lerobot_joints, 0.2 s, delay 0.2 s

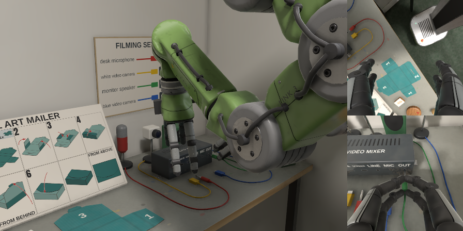R joints 11 -2 38 48 34 -54 75, 666 -245 60, 66 12 -74, 18 -98 0, 0, tips 18 -5 145, 18 4 145, -18 7 147, -18 -9 147. L joints -3 -54 87 87 117 160 91, 360 151 240, 4 -12 -99, -90 43 -9, 126, tips 18 74 147, 18 -74 147, -18 -74 147, -18 74 147. Torso joints 801. Base. Camera -224 557 507, 81 -54 -24, -55 -83 0
{"right_j1.pos": 10.6, "right_j2.pos": -1.6, "right_j3.pos": 38.2, "right_j4.pos": 48.4, "right_j5.pos": 33.8, "right_j6.pos": -53.7, "right_j7.pos": 74.7, "right_grip.pos": 0, "right_thumb_x.pos": 18.4, "right_thumb_y.pos": -4.7, "right_thumb_z.pos": 145.2, "right_index_x.pos": 18.4, "right_index_y.pos": 4.4, "right_index_z.pos": 145.4, "right_middle_x.pos": -18.4, "right_middle_y.pos": 7.2, "right_middle_z.pos": 146.7, "right_ring_x.pos": -18.4, "right_ring_y.pos": -9.2, "right_ring_z.pos": 146.9, "left_j1.pos": -3.5, "left_j2.pos": -53.6, "left_j3.pos": 86.6, "left_j4.pos": 86.8, "left_j5.pos": 117.2, "left_j6.pos": 159.6, "left_j7.pos": 90.7, "left_grip.pos": 100, "left_thumb_x.pos": 18.4, "left_thumb_y.pos": 74.0, "left_thumb_z.pos": 146.6, "left_index_x.pos": 18.4, "left_index_y.pos": -74.1, "left_index_z.pos": 146.5, "left_middle_x.pos": -18.4, "left_middle_y.pos": -74.1, "left_middle_z.pos": 146.5, "left_ring_x.pos": -18.4, "left_ring_y.pos": 74.1, "left_ring_z.pos": 146.5, "t1.pos": 800.9, "forward.pos": 0.0, "left.pos": 0.0, "turn_left.pos": 0.0}

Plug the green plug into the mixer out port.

{"right_j1.pos": 10.0, "right_j2.pos": 1.4, "right_j3.pos": 36.9, "right_j4.pos": 46.0, "right_j5.pos": 33.2, "right_j6.pos": -53.0, "right_j7.pos": 75.1, "right_grip.pos": 0, "right_thumb_x.pos": 18.4, "right_thumb_y.pos": 21.7, "right_thumb_z.pos": 128.1, "right_index_x.pos": 18.4, "right_index_y.pos": -33.8, "right_index_z.pos": 116.7, "right_middle_x.pos": -18.4, "right_middle_y.pos": -34.0, "right_middle_z.pos": 115.5, "right_ring_x.pos": -18.4, "right_ring_y.pos": 33.2, "right_ring_z.pos": 115.7, "left_j1.pos": -3.4, "left_j2.pos": -53.3, "left_j3.pos": 86.6, "left_j4.pos": 86.5, "left_j5.pos": 117.2, "left_j6.pos": 159.6, "left_j7.pos": 90.7, "left_grip.pos": 100, "left_thumb_x.pos": 18.4, "left_thumb_y.pos": 74.0, "left_thumb_z.pos": 146.6, "left_index_x.pos": 18.4, "left_index_y.pos": -74.1, "left_index_z.pos": 146.5, "left_middle_x.pos": -18.4, "left_middle_y.pos": -74.1, "left_middle_z.pos": 146.5, "left_ring_x.pos": -18.4, "left_ring_y.pos": 74.1, "left_ring_z.pos": 146.5, "t1.pos": 800.9, "forward.pos": 0.1, "left.pos": 0.0, "turn_left.pos": 0.0}
